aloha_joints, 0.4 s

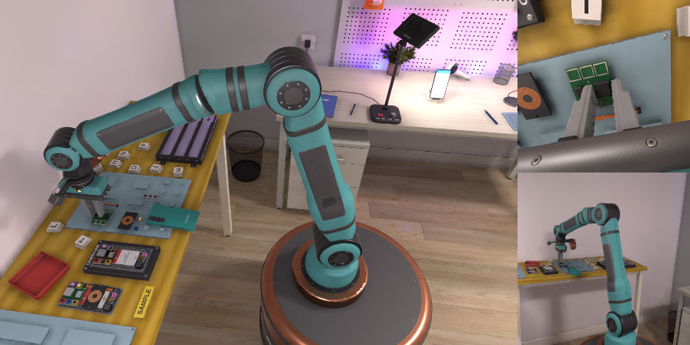R joints -22 13 99 0 68 101, 717 263 31, 0 0 -100, 98 20 0, 19. Camera 63 769 809, 24 -70 -67, -95 -32 0
[-0.383, 0.226, 1.725, -0.006, 1.186, 1.759, 0.18]

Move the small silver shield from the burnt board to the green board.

[-0.422, 0.194, 1.723, -0.006, 1.221, 1.799, 0.18]
